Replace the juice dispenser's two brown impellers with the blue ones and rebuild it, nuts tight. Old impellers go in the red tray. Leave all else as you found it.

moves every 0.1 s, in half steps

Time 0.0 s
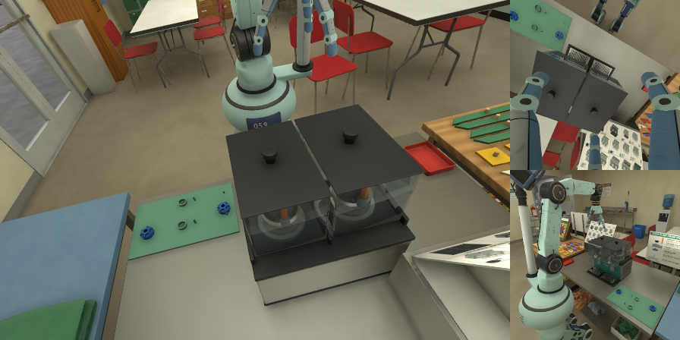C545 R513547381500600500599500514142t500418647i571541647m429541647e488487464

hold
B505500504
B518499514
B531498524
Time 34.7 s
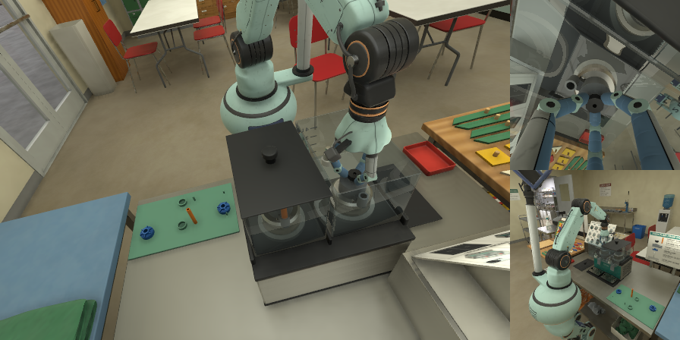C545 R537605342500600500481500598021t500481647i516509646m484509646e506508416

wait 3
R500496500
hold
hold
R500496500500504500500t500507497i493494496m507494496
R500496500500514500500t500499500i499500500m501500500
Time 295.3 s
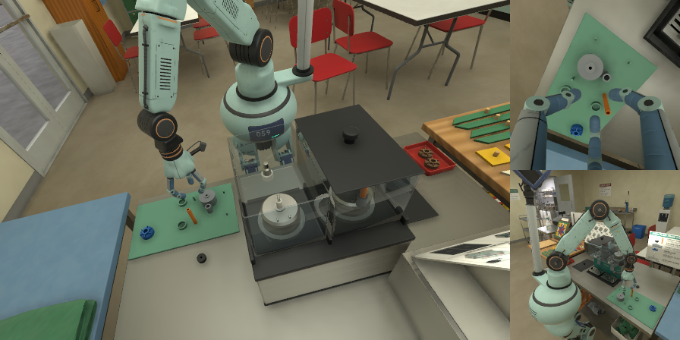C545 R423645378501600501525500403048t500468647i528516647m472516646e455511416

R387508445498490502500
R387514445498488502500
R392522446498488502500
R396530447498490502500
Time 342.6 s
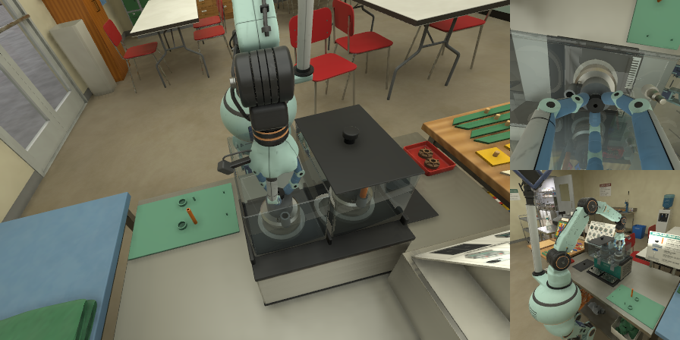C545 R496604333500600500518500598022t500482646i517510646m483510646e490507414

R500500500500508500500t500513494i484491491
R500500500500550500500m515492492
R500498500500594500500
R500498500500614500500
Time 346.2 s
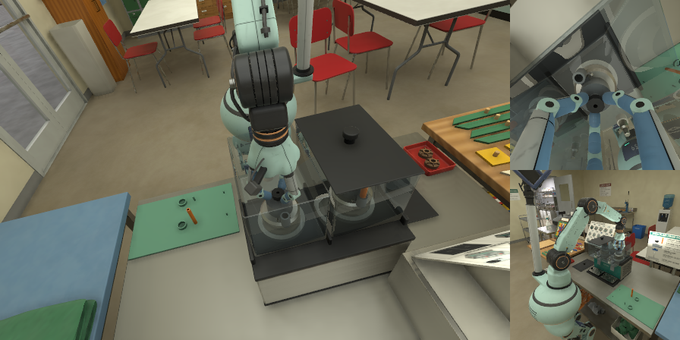C545 R496605333500600500432500573027t500480646i519511646m481511646e490507413

R500500500500384500500
R500500500500382500500t500497500i502501500
R500500500500382500500t500498500
R500500500500382500500m499500500
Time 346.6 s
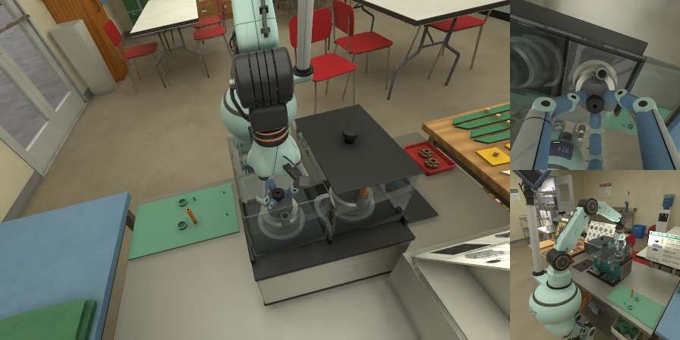C545 R496605333500600500400500504033t500476647i522512646m479513647e490507413

R500500500500382500500t500499500
R500500500500382500500t500499500m499500500
R500500500500380500500
R500500500500382500500
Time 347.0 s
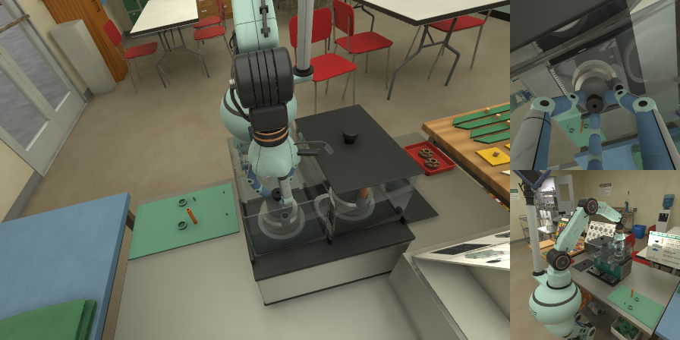C545 R496605333500600500435500424034t500475647i521512646m478513647e490507413

R500500500500382500500
R500500500500382500500
R500500500500382502500
R500500500500384502500
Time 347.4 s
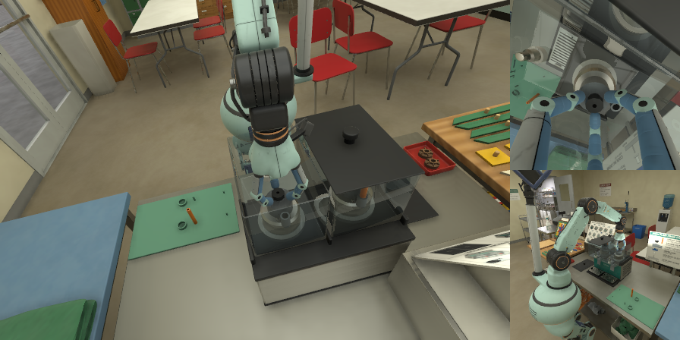C545 R496605333500600500530500404034t500475647i521512646m478513647e490507413

R500500500500384500500
R500500500500382500500
R500500500500382500500
R500500500500382500500
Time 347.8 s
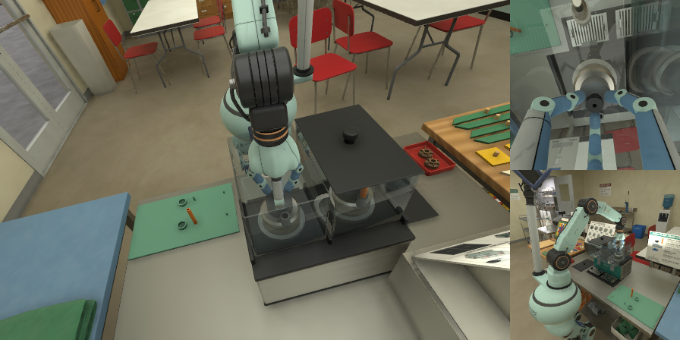C545 R496605333500600500593500463034t500475647i521512646m478513647e490507413

R500500500500382500500
R500500500500380502500
R500500500500382502500
R500500500500382500500
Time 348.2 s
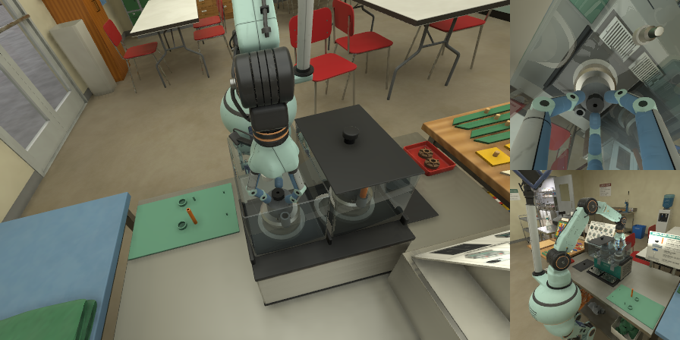C545 R496605333500600500587500550034t500475647i521512646m478513647e490507413

R500500500500384500500
R500500500500382500500
R500500500500390500500
R500500500500432500500
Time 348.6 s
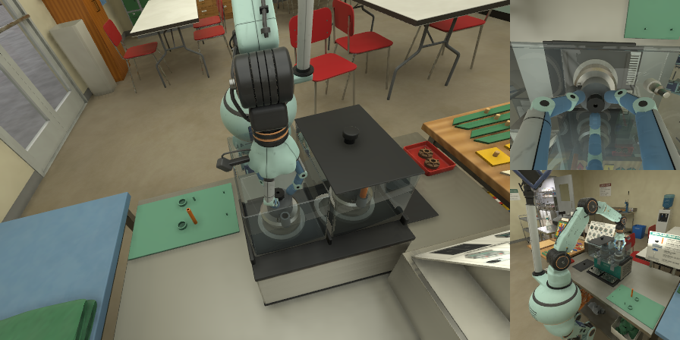C545 R496605333500600500523500597034t500475647i521512646m478513647e490507413

hold
R500500500500496500500
hold
hold
Rt500505500i496498500m504497500
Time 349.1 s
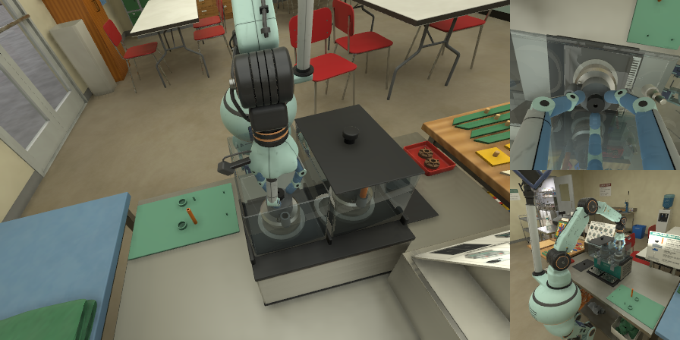C545 R496605333500600500518500598034t500475647i521512646m478513647e490507413

hold
Rt500505500i496498500m504498500
Rt500505500i496498500m505498500
Rt500505500i501500500m505498500
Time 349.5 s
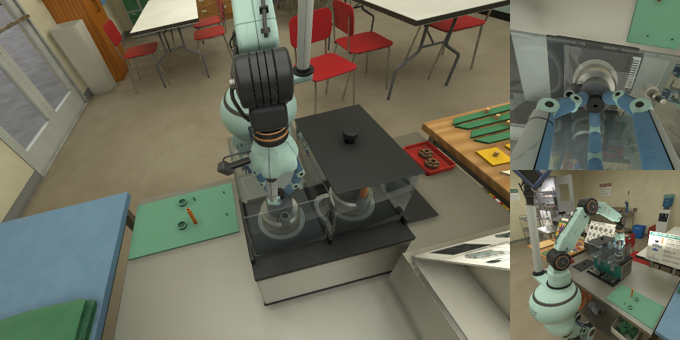C545 R496605333500600500518500598025t500481647i518510647m482510647e490507413

Rt500501499i498499499m502499499
Rt500505497i492495496m508495496
Rt500509495i486492493m512493493
R500500500500508500500i488493494
R500500500500550500500
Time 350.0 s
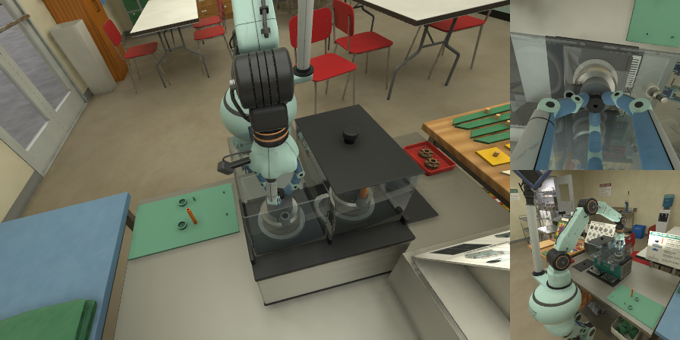C545 R496605333500600500526500597022t500482646i517509646m484509646e490508413

R500500500500594500500m512494494
R498500500500614500500t500509496i487494494m512493494
R500500500500620500500t500511496i485493493m513492493
R500500500500618500500t500512495i483492492m515491492
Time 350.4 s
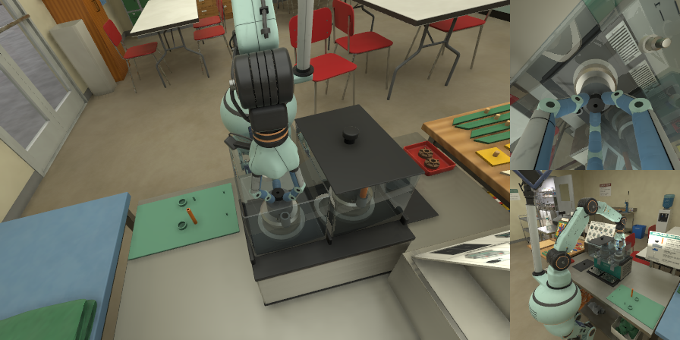C545 R496605333500600500590500544021t500482646i517509646m484509646e490507413

R500500502500618500500
R500500502500618500500t500512494
R500500500500618500500
R502500500500618500500
